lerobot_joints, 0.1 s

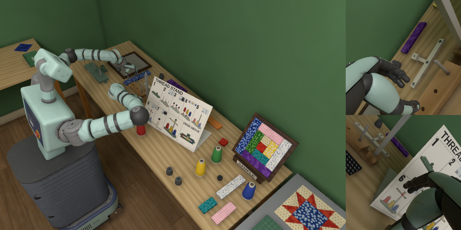R joints 108 60 -87 128 -148 94 -111, 480 -96 160, 0 0 -100, 100 0 0, 81, tips 13 -10 103, 18 89 104, 3 90 105. L joints 83 58 -61 91 86 -77 63, 640 176 144, -1 0 -100, -97 23 1, 33, tips 13 -16 104, 20 -62 105, 5 -62 105. Torso joints 177. Base. Camera -60 -1133 1287, 43 54 -72, 78 -63 1
{"right_j1.pos": 108.1, "right_j2.pos": 60.3, "right_j3.pos": -86.5, "right_j4.pos": 128.3, "right_j5.pos": -147.6, "right_j6.pos": 94.2, "right_j7.pos": -111.0, "right_grip.pos": 100, "right_thumb_x.pos": 12.6, "right_thumb_y.pos": -10.4, "right_thumb_z.pos": 103.3, "right_index_x.pos": 17.8, "right_index_y.pos": 89.0, "right_index_z.pos": 104.3, "right_middle_x.pos": 3.4, "right_middle_y.pos": 89.6, "right_middle_z.pos": 105.3, "left_j1.pos": 83.4, "left_j2.pos": 58.3, "left_j3.pos": -60.6, "left_j4.pos": 91.5, "left_j5.pos": 85.6, "left_j6.pos": -77.5, "left_j7.pos": 63.4, "left_grip.pos": 41, "left_thumb_x.pos": 12.5, "left_thumb_y.pos": -16.4, "left_thumb_z.pos": 104.3, "left_index_x.pos": 19.8, "left_index_y.pos": -62.0, "left_index_z.pos": 105.1, "left_middle_x.pos": 5.3, "left_middle_y.pos": -62.4, "left_middle_z.pos": 105.3, "t1.pos": 176.7, "forward.pos": 0.0, "left.pos": 0.0, "turn_left.pos": 0.0}

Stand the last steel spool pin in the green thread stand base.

{"right_j1.pos": 108.1, "right_j2.pos": 60.4, "right_j3.pos": -86.5, "right_j4.pos": 128.3, "right_j5.pos": -147.6, "right_j6.pos": 94.2, "right_j7.pos": -111.0, "right_grip.pos": 100, "right_thumb_x.pos": 12.6, "right_thumb_y.pos": -10.3, "right_thumb_z.pos": 103.3, "right_index_x.pos": 17.8, "right_index_y.pos": 89.0, "right_index_z.pos": 104.3, "right_middle_x.pos": 3.4, "right_middle_y.pos": 89.6, "right_middle_z.pos": 105.3, "left_j1.pos": 85.4, "left_j2.pos": 50.4, "left_j3.pos": -62.2, "left_j4.pos": 86.4, "left_j5.pos": 82.1, "left_j6.pos": -78.1, "left_j7.pos": 66.5, "left_grip.pos": 41, "left_thumb_x.pos": 12.4, "left_thumb_y.pos": -16.4, "left_thumb_z.pos": 104.3, "left_index_x.pos": 19.8, "left_index_y.pos": -62.0, "left_index_z.pos": 105.0, "left_middle_x.pos": 5.3, "left_middle_y.pos": -62.8, "left_middle_z.pos": 105.3, "t1.pos": 176.8, "forward.pos": 0.0, "left.pos": 0.0, "turn_left.pos": 0.0}
